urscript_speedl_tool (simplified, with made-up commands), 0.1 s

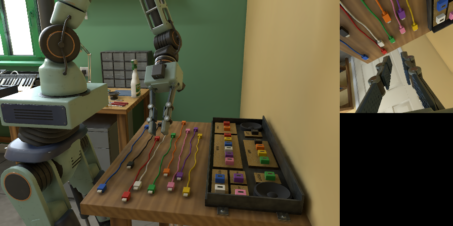R -31 247 692, -9 74 -66, 94 -17 -31, 23. Base. Camera 384, 0 29 96, 100 1 0

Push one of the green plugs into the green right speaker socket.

speedl(in_tool([0.062, -0.023, 0.188, -0.03, -0.26, -0.60]), a=5)
rq_move(213)
set_base([0.000, 0.000, 0.00])
